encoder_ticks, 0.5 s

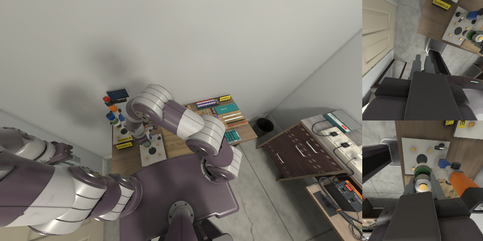R joints -49 36 24 92 -2 28 -54, 333 118 223, 2 -1 -100, 97 25 2, 39. L joints 47 0 -1 136 0 45 -39, 231 372 416, 1 0 -100, 14 -99 0, 13. Torso joints 915. Base. Camera 7 -16 925, 50 -14 -86, -27 -96 0
1492,2453,2318,3096,2022,2367,1435,39,2584,2048,2035,3593,2052,2561,1601,13,915,0,0,2048

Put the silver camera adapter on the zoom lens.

1493,2469,2323,3088,2038,2352,1420,29,2584,2048,2035,3593,2052,2561,1601,13,915,0,0,2048
